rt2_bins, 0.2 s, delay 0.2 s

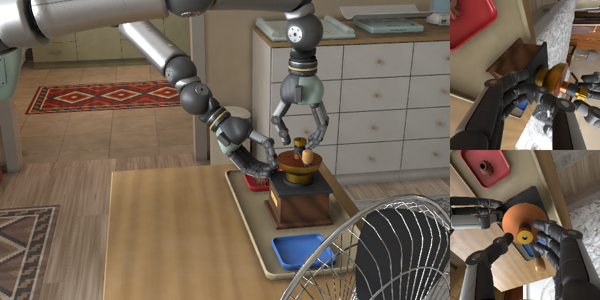R 668 -341 189, 0 0 -100, 76 -65 0, 39, tips 0 -29 145, 23 22 146, 0 27 147, -23 22 146. L 630 -274 103, 49 -63 -61, 37 -48 80, 0, tips 0 14 144, 23 -3 146, 0 0 143, -23 -2 146. Base. Camera -12 -1372 663, 40 83 -38, 90 -44 -1

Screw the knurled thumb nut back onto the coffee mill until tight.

0 128 128 133 128 128 128 161 128 125 128 128 132 128 128 131 128 128 132 128 128 128 128 128 128 128 250 128 128 128 128 128 128 128 128 128 128 128 128 128 128 128
